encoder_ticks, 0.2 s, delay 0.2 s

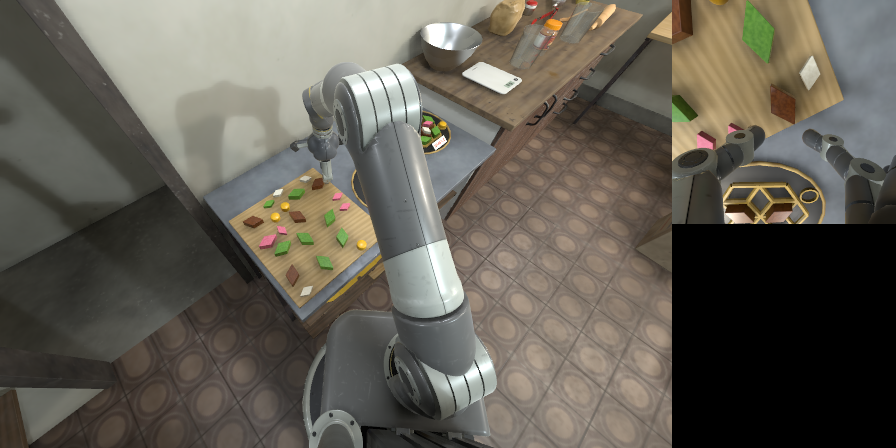R joints -26 45 -6 80 -12 60 -12, 670 248 84, 5 1 -100, 96 26 5, 43, tips 0 -34 176, 30 125 157, 0 32 178, -30 125 157. Torso joints 728. Camera 9 162 783, 53 4 -84, 7 -100 0
1752,2565,1984,2962,1913,2735,1911,43,0,-34,176,30,125,157,0,32,178,-30,125,157,728

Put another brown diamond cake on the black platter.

1734,2577,1992,2957,1912,2726,1916,43,0,-34,176,30,125,156,0,31,178,-30,125,157,728
